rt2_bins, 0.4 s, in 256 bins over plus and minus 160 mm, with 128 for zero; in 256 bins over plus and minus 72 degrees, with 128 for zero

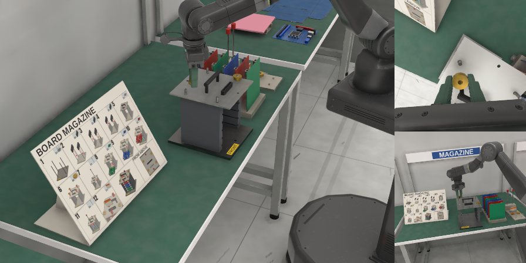R 429 538 1043, 0 0 -100, 76 -65 0, 27. Base. Camera -606 1737 1906, 54 -63 -55, -76 -65 0

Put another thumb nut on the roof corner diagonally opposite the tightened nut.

0 129 129 128 128 128 128 203 128 128 128
